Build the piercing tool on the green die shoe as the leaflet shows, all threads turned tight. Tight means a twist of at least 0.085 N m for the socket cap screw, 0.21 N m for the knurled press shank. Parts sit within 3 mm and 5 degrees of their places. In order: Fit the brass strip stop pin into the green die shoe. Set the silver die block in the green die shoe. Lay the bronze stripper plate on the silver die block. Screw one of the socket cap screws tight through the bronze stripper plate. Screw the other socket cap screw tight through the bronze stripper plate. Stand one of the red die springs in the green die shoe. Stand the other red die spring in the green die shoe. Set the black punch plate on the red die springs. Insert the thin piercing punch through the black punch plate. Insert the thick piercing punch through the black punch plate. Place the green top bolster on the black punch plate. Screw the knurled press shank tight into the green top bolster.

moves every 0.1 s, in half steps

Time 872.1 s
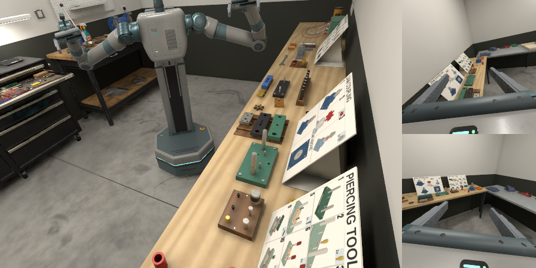C536 R329561545548524416412510453128e277610653 L550542552485517403402510517128e591604646

R500498503 L500498503
R500502503 L500502503
R500514503e500516500 L500514503e500516500
R500532503e500534500 L500532503e500534500
R500550503e501552502 L500550503e499554498
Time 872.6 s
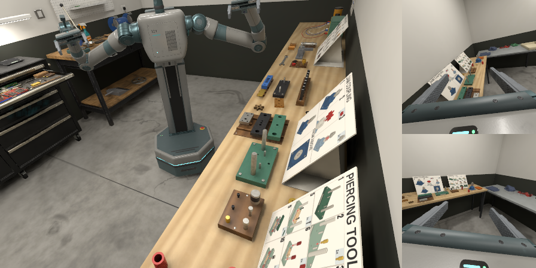C536 R329564545548524416412510453128e277612653 L550545552485517403402510517128e591606646

R500566503e504564505 L500566503e494570499
R500568503e504568505 L500568503e494574499
R500566503e502566503 L500566503e497568500
R500562503e500564500 L500560503e500564500
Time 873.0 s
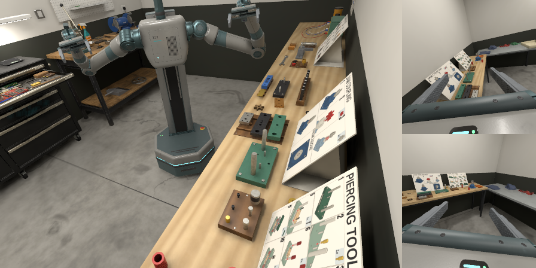C536 R329574545548524416412510453128e278622654 L550556552485517403402510517128e591616646

R500560503e500562500 L500560503e500562500
R500558503e500560500 L500558503e500560500
R500558503e500558500 L500558503e500560500
R500556503e499558498 L500556503e500558500
